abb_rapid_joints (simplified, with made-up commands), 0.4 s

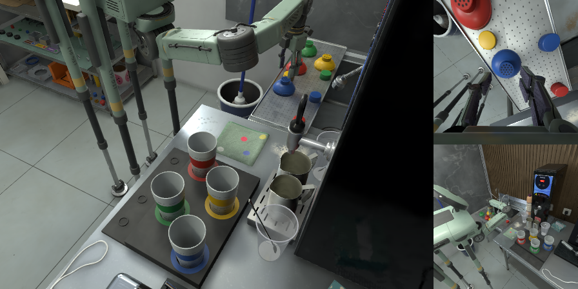R joints 12 107 -87 109 -73 87 28, 554 326 885, 0 0 -100, 94 -34 0, 56. Torso joints 612. Base. Camera 980 -653 1578, -42 54 -73, 79 61 0
MoveAbsJ [11.6,107.0,-86.9,109.3,-72.9,87.5,27.9], v10, fine, tool0;
g_MoveTo 55.7;
Set_torso [612.4];
Set_base [0.0,0.0,0.0];

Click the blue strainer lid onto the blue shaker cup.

MoveAbsJ [11.5,106.0,-88.6,109.8,-74.5,86.1,28.0], v40, fine, tool0;
Set_base [-0.1,0.0,0.0];
